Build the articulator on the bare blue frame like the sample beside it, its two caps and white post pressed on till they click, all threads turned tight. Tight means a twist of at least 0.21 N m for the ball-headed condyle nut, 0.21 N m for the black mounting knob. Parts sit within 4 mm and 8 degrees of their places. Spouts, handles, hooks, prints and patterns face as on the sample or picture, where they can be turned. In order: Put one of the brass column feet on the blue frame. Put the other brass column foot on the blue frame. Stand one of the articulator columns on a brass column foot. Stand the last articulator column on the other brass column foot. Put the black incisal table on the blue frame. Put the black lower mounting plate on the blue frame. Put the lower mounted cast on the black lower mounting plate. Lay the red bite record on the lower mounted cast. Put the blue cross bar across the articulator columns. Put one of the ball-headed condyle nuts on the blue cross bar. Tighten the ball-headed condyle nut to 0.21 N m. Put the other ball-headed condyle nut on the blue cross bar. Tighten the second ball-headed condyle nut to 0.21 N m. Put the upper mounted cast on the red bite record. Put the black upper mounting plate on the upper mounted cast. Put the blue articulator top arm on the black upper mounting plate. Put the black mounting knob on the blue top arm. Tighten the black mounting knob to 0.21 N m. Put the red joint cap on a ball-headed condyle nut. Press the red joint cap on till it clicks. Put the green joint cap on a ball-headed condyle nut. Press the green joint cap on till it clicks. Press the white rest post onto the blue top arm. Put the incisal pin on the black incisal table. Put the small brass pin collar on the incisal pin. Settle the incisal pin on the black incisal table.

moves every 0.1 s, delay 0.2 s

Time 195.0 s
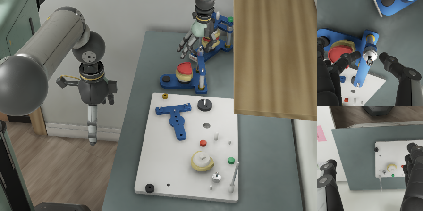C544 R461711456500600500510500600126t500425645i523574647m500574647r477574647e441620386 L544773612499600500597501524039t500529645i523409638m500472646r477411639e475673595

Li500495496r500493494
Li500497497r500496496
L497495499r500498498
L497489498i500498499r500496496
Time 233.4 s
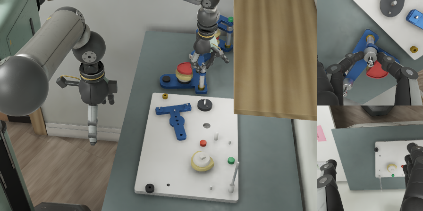C544 R461711456500600500510500600126t500425645i523574647m500574647r477574647e441620386 L545773584500600499405500469021t500521644i523404635m500482646r477406636e476675594

L498498499500557500500i500504503r500507504
L498498500499556500500i500505503r500507504
L498498500499557500500m500523490r500507504
L498499500500557500500i500502501r500507504
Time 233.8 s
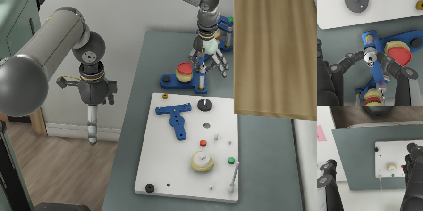C544 R461711456500600500510500600126t500425645i523574647m500574647r477574647e441620386 L545773584500600499415500553021t500521644i523410640m500483646r477414641e476671593

L499498500501557500500i500502501
L499498500500556500500
L499499500500555500500
L499499500500555500500i500502501e504498494
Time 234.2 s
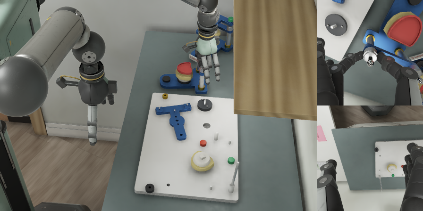C544 R461711455500600500510500600126t500425645i523574647m500574647r477574647e441620386 L545773584499600500485500599021t500521644i523415642m500483646r477421645e477667592

L499498500500555500500e502504496
L499499500500556500500e502505497
L499499500500555500500i500502501
L499498500500555500500e503501497
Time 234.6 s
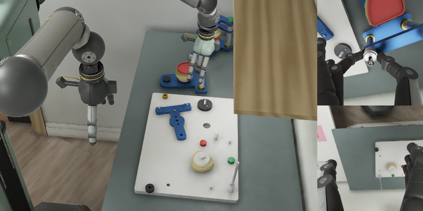C544 R461711455500600500510500600126t500425645i523574647m500574647r477574647e441620386 L545773584499600500563500578020t500521644i523417643m500482646r477421645e477667592

L499498500500556500500e501503497
L499499500500555500500e502503498
L499499500500556500500e502504498
L499498500500557500500
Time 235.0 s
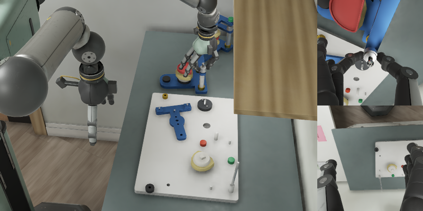C544 R461711456500600500510500600126t500425645i523574647m500574647r477574647e441620386 L545773584499600501600500506020t500520644i523418644m500482646r477421645e477666592

L499499499500555500500e502505499
L499499499500550500500e500511500
L499499499499539500500
L499499499499520500500
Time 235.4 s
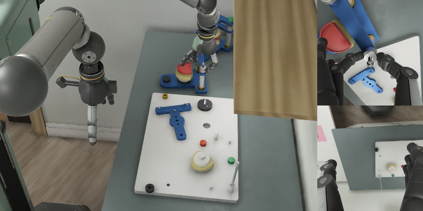C544 R461711455500600500510500600126t500425645i523574647m500574647r477574647e441620386 L545773584500600501572501430020t500520644i523418644m500482646r477421645e477668593

hold
hold
L499498499t500489496i500501500m500519493
L499498499500496500500t500496499m500507498
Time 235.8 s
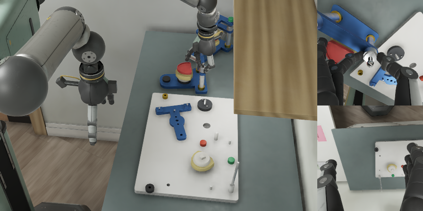C544 R461711456500600500510500600126t500425645i523574647m500574647r477574647e441620386 L545773584500600500551500414020t500520644i523418644m500482646r477421645e477668593

L499498499500482500500t500501500i500499500m500500501
L498498499500467499500i500499500m500500499
L498498498500454499500t500501500m500500499
L497499498500446500500t500501500m500501499
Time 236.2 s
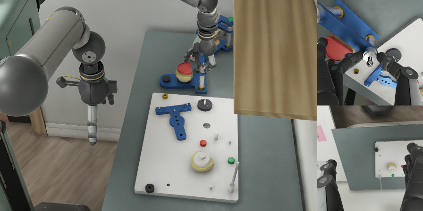C544 R461711456500600500510500600126t500425645i523574647m500574647r477574647e441620386 L545772584501600500571500430025t500522644i523418644m500480647r477421645e476669593

L498499499500442500500t500503500m500500499
L498499500500441500500t500506500i500494497m500495499r500493496
L498499499500441500500i500489493m500494500r500486492
L498499499501441500500i500490493r500483489
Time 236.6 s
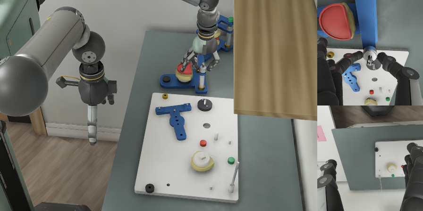C544 R461711456500600500510500600126t500425645i523574647m500574647r477574647e441620386 L545772584500600500600500506029t500524644i523416643m500478646r477420645e476674594

L498499500501441500500i500488491r500487491
L498499499501441499500i500487490r500489492
L498499499500442499500r500492494e502505497
L498499499500442500500
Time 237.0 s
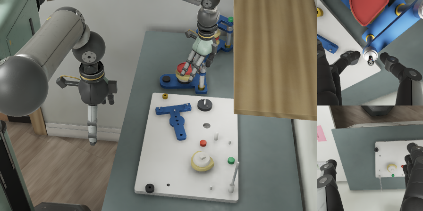C544 R461711456500600500510500600126t500425645i523574647m500574647r477574647e441620386 L545772584500600501557499582037t500528644i523404635m500474646r477403633e475678594

L499498499500441500500e503500493
L498499499501442500500i500498498e504497493
L498498500501442500500e503498494
L498498500500441499500
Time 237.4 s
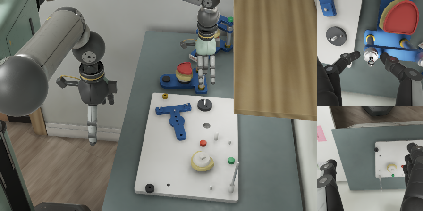C544 R461711456500600500510500600126t500425645i523574647m500574647r477574647e441620386 L545772584500600501474499596037t500528644i523399630m500474646r477398629e476678594

L498499500500441499500i500498498e503501497
L498499499500441500500
L499498498500442500500e504501493
L497500499501441500500
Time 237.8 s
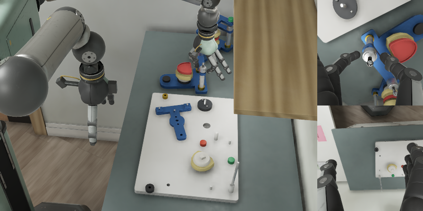C544 R461711456500600500510500600126t500425645i523574647m500574647r477574647e441620386 L545772584500600500409500541037t500528644i523399631m500474646r477398629e476678593

L499498499501441500500e501500495
L498499500500442500500
L498498500500447499500i500497497e501501499
L497499500501455500500
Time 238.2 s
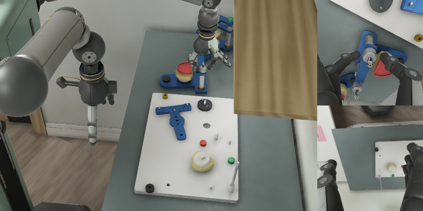C544 R461711456500600500510500600126t500425645i523574647m500574647r477574647e440620386 L545772584499600499411499455037t500528644i523399631m500474646r477398629e476679593

L498499499500473500500
L498500499500490500500
hold
hold
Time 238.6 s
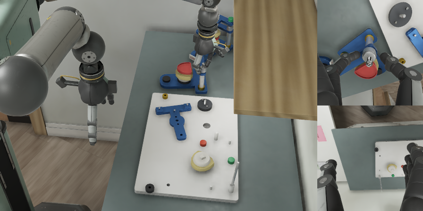C544 R461711456500600500510500600126t500425645i523574647m500574647r477574647e441620386 L545772584499600499438499421037t500528644i523399631m500474646r477398629e475680593

L498498499500500499500t500499500i500498498m500501500
Lt500496500m500505500
L498498500500500499500
L499499499500501499500t500496500m500505500
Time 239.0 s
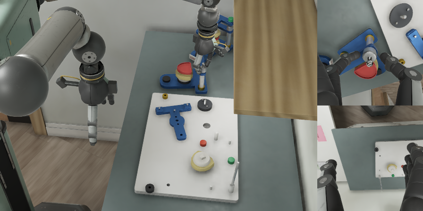C544 R461711456500600500510500600126t500425645i523574647m500574647r477574647e441620386 L545772584500600499439500421035t500527644i523400631m500475646r477398629e475679594

Lt500496500m500505500
L498499499500500500500t500496500m500505500
Lt500496500m500499500
L498498499500503500500t500501500m500502499
L498499500500519500500t500495498i500499499m500511496r500501501
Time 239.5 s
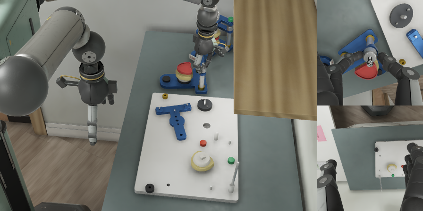C544 R461711456500600500510500600126t500425645i523574647m500574647r477574647e441620386 L545772584501600499438500421025t500522645i523400632m500479647r477398629e475679595

L498499500500537500500t500489496i500502502m500521492r500504504e504490495
L498499499500550500500t500485495i500505504m500524490r500508506
L498498498500555500500i500506505m500522491r500507506e504488494
L498498499500557500500t500486495i500507505m500522491r500506505
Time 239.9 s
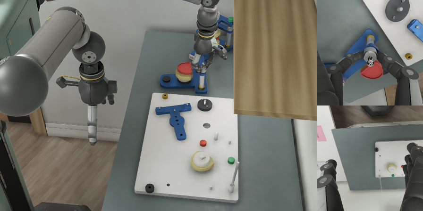C544 R461711456500600500510500600126t500425645i523574647m500574647r477574647e441620386 L545772585500600499413500451021t500521644i523402633m500482646r477400632e475676594

L498498499500558500500i500506504r500507505
L498498499500557500500r500506504
L499498499499556500500i500505503
L499498499500556501500i500506503r500504503
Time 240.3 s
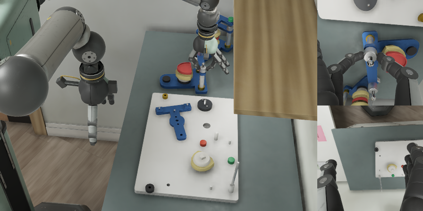C544 R461711456500600500510500600126t500425645i523574647m500574647r477574647e441620386 L545773584500600499406500534020t500520644i523410639m500482646r477409638e476672594

L499498499500557500500r500505503
L499498499500556500500i500505503r500503502
L498498500500556500500i500505503r500500499
L498498500500556500500i500505502r500500499
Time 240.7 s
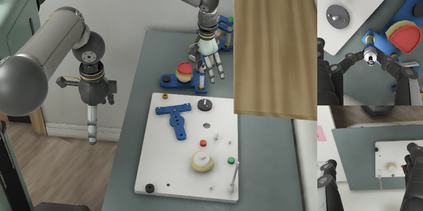C544 R461711456500600500510500600126t500425645i523574647m500574647r477574647e441620386 L545773584499600500463500593020t500520644i523416642m500483646r477414642e477668592

L499498500500555500500i500502501r500501501e503501496
L499498500500555500500i500501500r500505503
L499498500500555500500i500502501r500504502e502503497
L499498500500555500500r500500499
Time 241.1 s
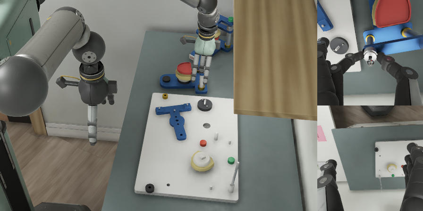C544 R461711455500600500510500600126t500425645i523574647m500574647r477574647e441620386 L545773584499600500545500589020t500520644i523420644m500482646r477414642e477666591

L499499500500555500500r500500499e501500496
L499498499500556500500r500502501e502503498
L499498499500555500500r500505502e501505499
L499499500500556500500
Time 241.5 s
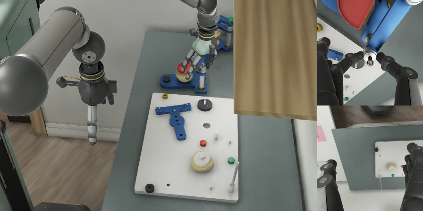C544 R461711456500600500510500600126t500425645i523574647m500574647r477574647e441620386 L545773584500600501596500527020t500520644i523422645m500482646r477418643e477666592

L499498499500557500500e501500497
L499498499500556500500e501503498
L499499499499550500500e501507500
L499499499500539500500e501508499
